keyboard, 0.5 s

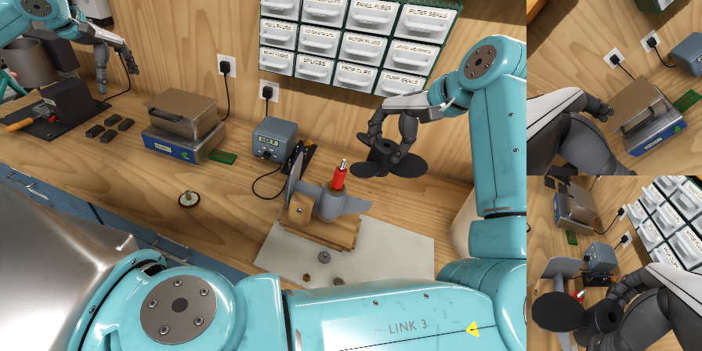R 254 324 433, 0 100 0, -33 0 95, 44, tips 16 16 125, 25 75 125, 6 75 125. L -342 302 648, 0 100 0, -29 0 -96, 96, tips 15 12 123, 21 -106 124, 4 -106 125. Base. Camera 643, 2 69 72, 100 -4 0

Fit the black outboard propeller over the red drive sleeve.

R> a49 f7 w36 q1 x15
